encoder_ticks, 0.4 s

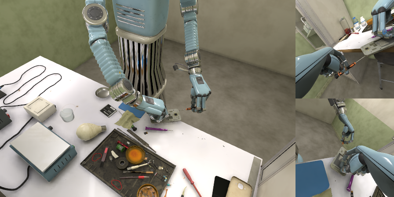R joints 67 -15 -98 29 -48 52 85, 308 268 21, 7 -9 -99, -62 78 -11, 0, tips 17 77 125, 26 89 127, 6 87 125, -10 65 57, -22 62 51. L joints -53 -1 12 114 -16 -15 51, 136 391 -1, 15 -6 -99, -65 -76 -5, 6, tips 15 -79 126, 25 -101 127, 6 -101 127, -10 -64 58, -22 -62 51. Torso joints 481. Camera 772 489 679, -60 -34 -72, -51 86 2
2807,1872,937,2379,1500,2636,3012,0,17,77,125,26,89,127,6,87,125,-10,65,57,-22,62,51,1441,2032,2189,3342,1865,1872,2631,6,15,-79,126,25,-101,127,6,-101,127,-10,-64,58,-22,-62,51,481

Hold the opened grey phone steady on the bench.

2780,1849,947,2317,1506,2654,2961,0,17,82,122,24,85,125,6,85,125,-9,65,58,-22,63,51,1443,2022,2161,3406,1762,1756,2632,0,17,-94,120,23,-89,123,6,-91,124,-11,-65,58,-21,-62,50,480
